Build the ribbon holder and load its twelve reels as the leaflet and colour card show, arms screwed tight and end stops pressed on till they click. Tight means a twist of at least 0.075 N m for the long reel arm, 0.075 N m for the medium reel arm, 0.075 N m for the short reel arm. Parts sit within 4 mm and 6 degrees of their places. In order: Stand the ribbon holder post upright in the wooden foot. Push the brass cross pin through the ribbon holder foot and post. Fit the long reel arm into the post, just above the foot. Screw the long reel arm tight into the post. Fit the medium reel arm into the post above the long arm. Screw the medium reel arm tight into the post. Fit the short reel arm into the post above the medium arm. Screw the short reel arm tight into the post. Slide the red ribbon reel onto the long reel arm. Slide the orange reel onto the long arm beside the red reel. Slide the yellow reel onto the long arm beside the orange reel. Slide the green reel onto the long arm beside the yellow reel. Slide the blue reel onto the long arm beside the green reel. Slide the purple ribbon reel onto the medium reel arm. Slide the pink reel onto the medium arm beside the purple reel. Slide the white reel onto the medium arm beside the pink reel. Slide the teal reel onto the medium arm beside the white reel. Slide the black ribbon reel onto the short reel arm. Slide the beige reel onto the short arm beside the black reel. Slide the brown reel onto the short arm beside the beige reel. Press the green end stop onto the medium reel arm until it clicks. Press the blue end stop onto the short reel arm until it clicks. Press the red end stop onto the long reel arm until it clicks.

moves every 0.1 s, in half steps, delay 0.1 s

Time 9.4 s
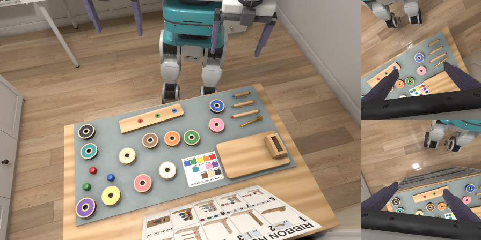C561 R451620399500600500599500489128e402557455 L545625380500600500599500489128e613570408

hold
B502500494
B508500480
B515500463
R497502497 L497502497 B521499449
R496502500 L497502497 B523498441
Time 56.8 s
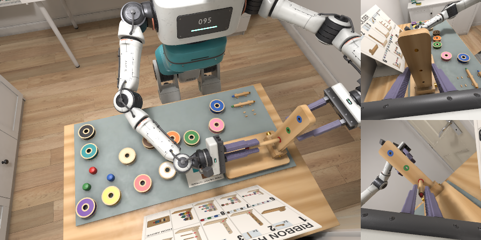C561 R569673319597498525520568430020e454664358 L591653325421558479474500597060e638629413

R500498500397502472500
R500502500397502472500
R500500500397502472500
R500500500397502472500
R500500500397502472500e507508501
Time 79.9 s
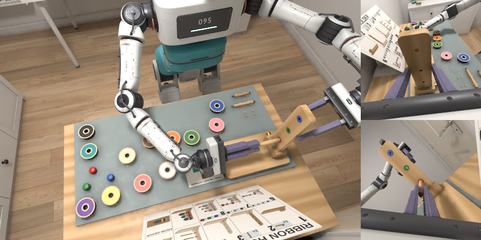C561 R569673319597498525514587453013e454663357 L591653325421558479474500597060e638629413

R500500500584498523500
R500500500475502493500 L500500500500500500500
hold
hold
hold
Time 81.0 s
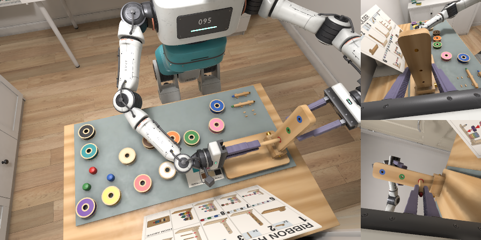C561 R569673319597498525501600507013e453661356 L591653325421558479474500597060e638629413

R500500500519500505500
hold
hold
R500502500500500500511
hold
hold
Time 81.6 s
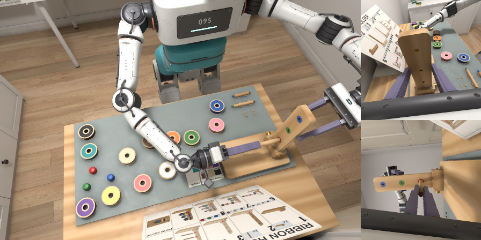C561 R569673319597498525496597523013e453660356 L591653325421558479474500597060e638629413

hold
R497498497
R478498494
R457498492496500502500
R449498502486498502500 L497500499
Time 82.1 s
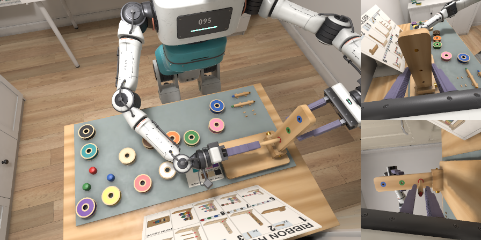C561 R564673318597499525496597522024e449660356 L591653325421558479474500597060e638629413

R451496519470496502500
R477494547450494504500e440474502 L498500501499500503500
R506490576431492508500e444464500
R526492597417486509500
R531498608408482509500
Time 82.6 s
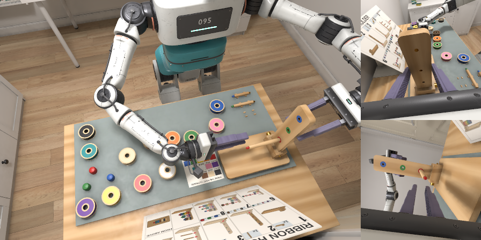C561 R560671331595515527491597478024e435653357 L591653325421557479474500597060e638630413

R533508612406476510500 L499500498
R533516614407468511503
R533528612410462513500
R531536608416458512500
R527538599424458511500
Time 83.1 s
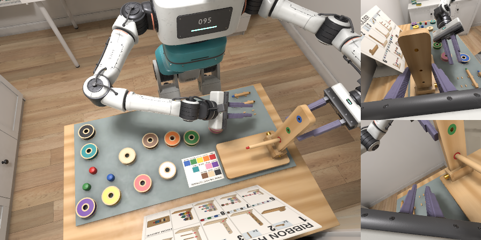C561 R569676361584548525502544410025e440634351 L591653325421557479474500597060e638630413

R523538584435462510500
R517530560454472509500
R509518537470482506500e545458498
R503510518486490504500e522478499
hold
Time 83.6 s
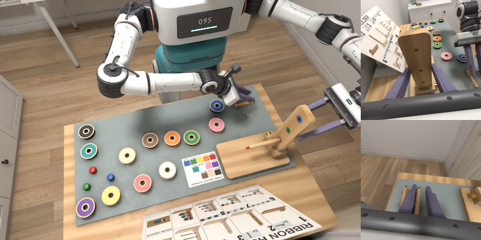C561 R574683379574564520526500403027e454620349 L591653325421557479474500597060e638630413

R500500500500500500500
hold
hold
R500516500
R502532499
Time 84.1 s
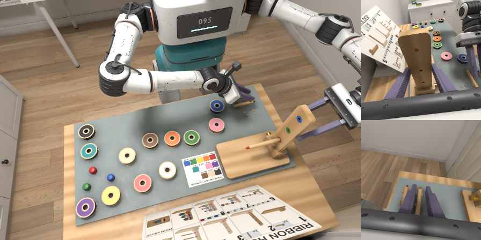C561 R575683379574564520526500404027e454621349 L591653325421557479474500597060e638629413

R502544499
R500546500
R500538500
R502526499
R500514500
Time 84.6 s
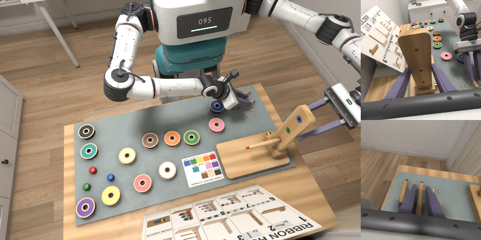C561 R575694379574564520526500404027e456627349 L591653325421557479474500597060e638629413

R499506498500500500473
R499504498
hold
hold
hold
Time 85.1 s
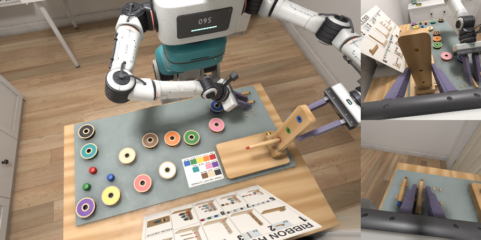C561 R575696379574564520526500404023e456628349 L591653325421557479474500597060e638629413

hold
hold
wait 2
R499478498e498478501 Le500502500
R499452487497500499500e492462501
R498436455488500497500e482452503
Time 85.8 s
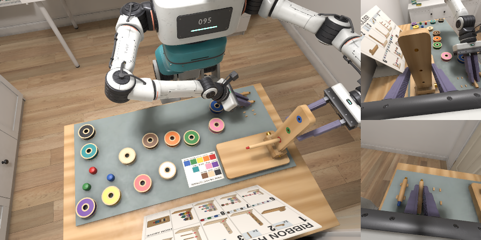C561 R575693378574564520526500404013e455624349 L591653325421557479474500597060e638630413

R497428421480500493500e472458505
R496428399475500491500
R494432389472502490500
R495432387470502491500
R495432387470500491500
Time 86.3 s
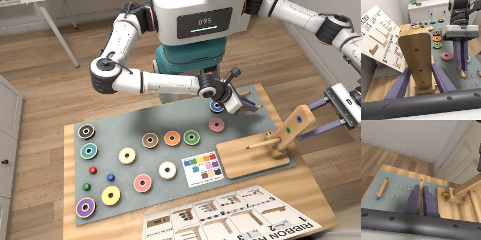C561 R574674354578562506525477406013e446617350 L591653325421557479474500597060e638629413

R495432387470500491500
R496434389470502491500
R499440400473502492500
R503448416478502494500e504492500
R516466452485502496500
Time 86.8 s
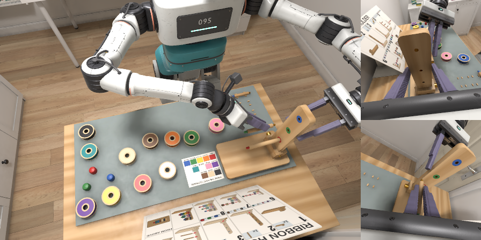C561 R573656326583556490522452415013e444617351 L591653325421557479474500597060e638629413

R528484484
R522496499497500499500
hold
R500500500
hold
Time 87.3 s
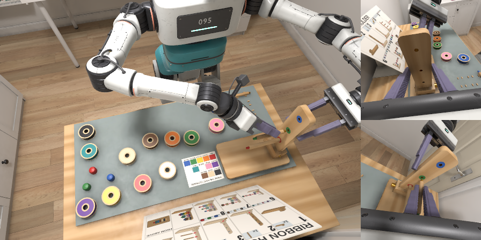C561 R577653322583554487521447418013e448616350 L591653325421557479474500597060e638629413

hold
R505500502
R508500503
R510500502
R510500502501500497500
R510500502
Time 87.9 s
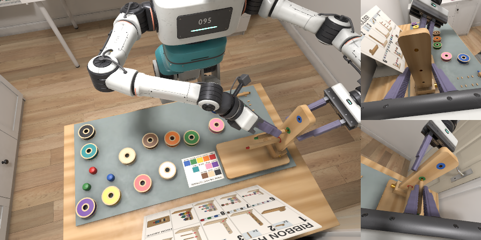C561 R578653322583554487521447418013e450616350 L591653325421557479474500597060e638629413

R510500502
R510498502
R508498503
hold
R503498503
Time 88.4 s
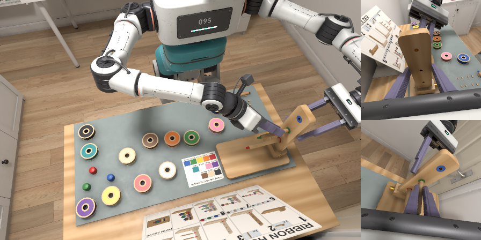C561 R580653323584553487521448417013e451616350 L591653325420557479474500597060e638629413

hold
hold
R503498501512500503500
R502500499529500507500
R501500497549500512500
R501500497562500517500
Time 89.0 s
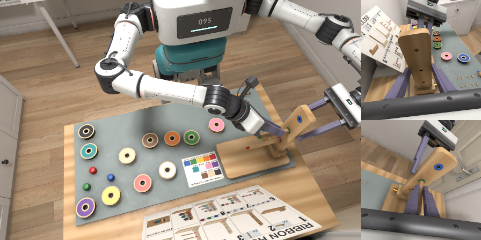C561 R580653322580560500524468408013e456619349 L591653325421557479474500597060e638629413

R503500497564500516500
R504500498559500516500
R502500499547500513500
R502500499532502508510
R502500499518502506500
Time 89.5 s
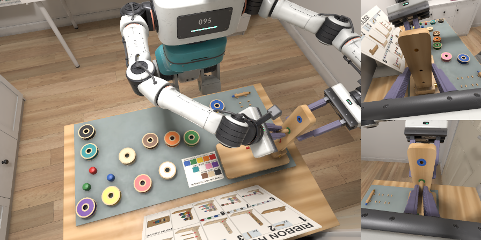C561 R581653322572562532527518405013e477621351 L591653325420557479474500597060e638629413

hold
hold
R500500500
hold
hold
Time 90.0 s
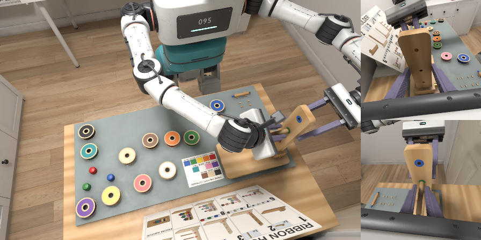C561 R581652322571561533526521406023e479621352 L591653325421557479474500597060e638629413

R498502496495500493500
R495502498487502486500
R488504497476502475500
R483502496464502466500
R481502495452500453500
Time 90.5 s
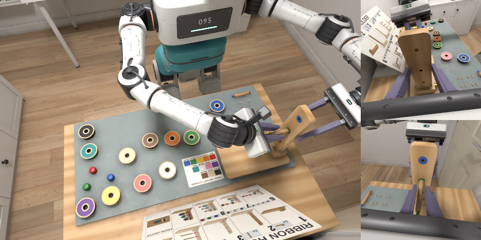C561 R578653321584551519526493404023e462627349 L591653325421557479474500597060e638629413

R479502496443494444500
R479502496440488441500
R481502497438482442500
R485502496438478446500
R494502496443476453500
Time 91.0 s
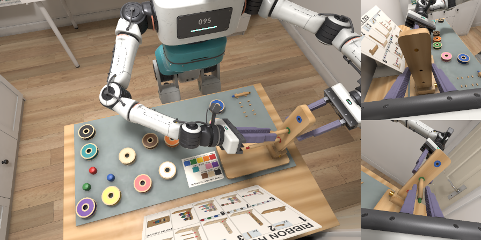C561 R573654320598514514520436426023e447656355 L591653325421557479474500597060e638629413

R500502500450478460500
R501500502462482473500
R499500503478490483487
R501500502491496493500
R503500501497498499500
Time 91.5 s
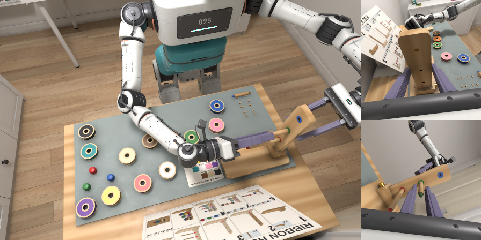C561 R573654320597498525511414450015e457664358 L591653325421557479474500597060e638629413

hold
hold
hold
hold
R502500499545500513500e493488494
R503500501591498524500
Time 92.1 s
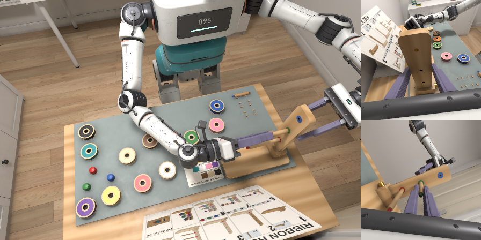C561 R573654320597498525516428432013e456663357 L591653325421557479474500597060e638629413

R503500501608498528500
R503500501608498528500
R503500501608498530500e489476489
R503500501608496530500
R503500501608498530500
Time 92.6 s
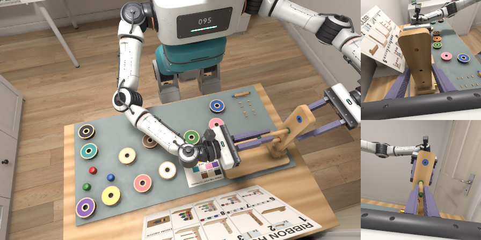C561 R573654320597498526526515405013e454658355 L591653325421557479474500597060e638629413

R501500502608498530500
R501502502608498528500
R502500499608498528500e493472490
R503500501607496531500
R503500501607496531500
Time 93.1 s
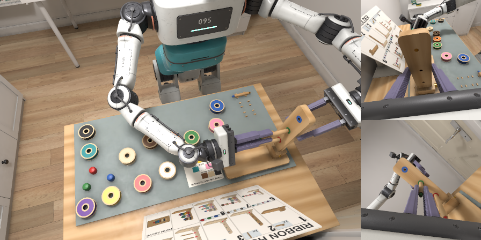C561 R573654320597498526509597476013e452651353 L591653325421557479474500597060e638629413

R501500502608498530500
R501500502608498530500
R502500499608496530500
R503500501608496530500
R503500501607498531500
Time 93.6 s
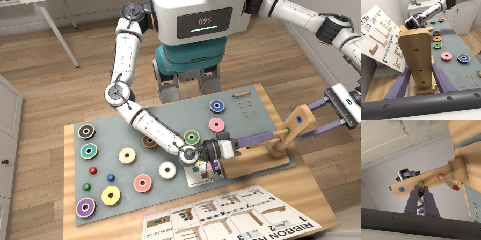C561 R573654320597498526485576563013e451645351 L591653325421557479474500597060e638629413

R501500502606498529500
R501500502608498528500e505470491
R502500499608496530500
R503500501608496530500
R503500501601498528510
